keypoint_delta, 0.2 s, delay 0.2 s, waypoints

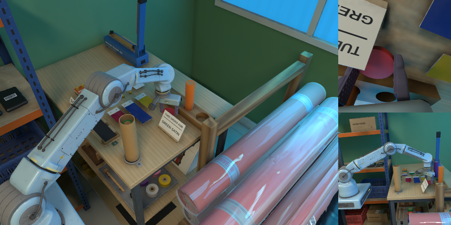R -29 874 922, 0 100 -6, -96 2 27, 56. Base. Camera 917, 0 69 72, 100 0 0

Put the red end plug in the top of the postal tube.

R443446515515494534530504494 B500500500
